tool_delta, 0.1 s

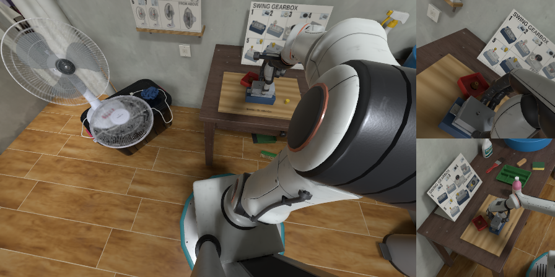R 262 483 576, 0 100 0, 14 0 99, 51, tips 21 30 177, 34 102 178, 9 102 178, -14 61 79, -31 60 72. Camera 1307, 0 86 51, 100 0 0

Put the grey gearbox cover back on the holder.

R500500502500500500485t504541488i498478495m499479493r500500500l501500500
